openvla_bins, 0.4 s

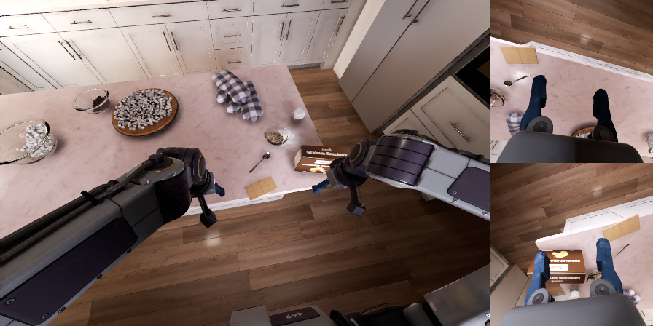R 251 69 481, 0 45 89, -99 15 -8, 72. L -107 84 440, 0 45 89, -99 15 -8, 72. Base. Camera 667, 0 -45 -89

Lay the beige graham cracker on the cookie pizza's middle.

118 124 132 130 124 119 255 128 128 128 128 128 128 255 128 128 128
